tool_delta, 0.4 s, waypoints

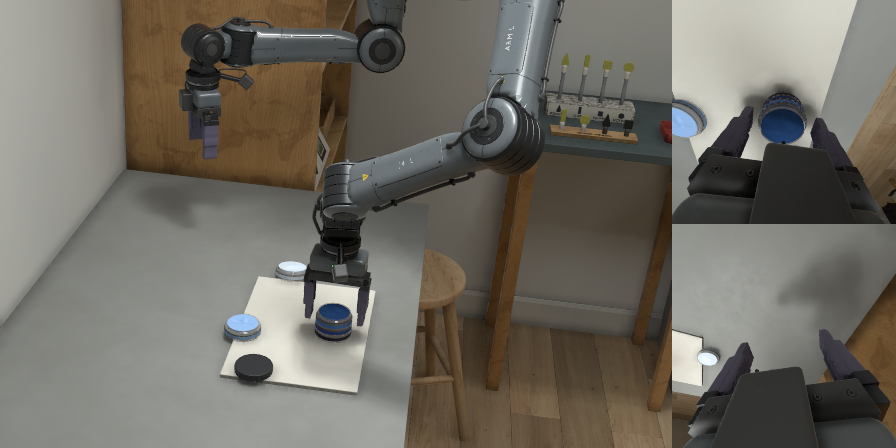R -218 823 1930, 0 100 0, -39 0 92, 94. L 63 959 1524, 0 100 0, 98 0 -18, 82. Base. Camera 1009, 3 46 89, 100 -7 0

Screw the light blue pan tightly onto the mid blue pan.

R500500500 L499494470500499461500 B500500500
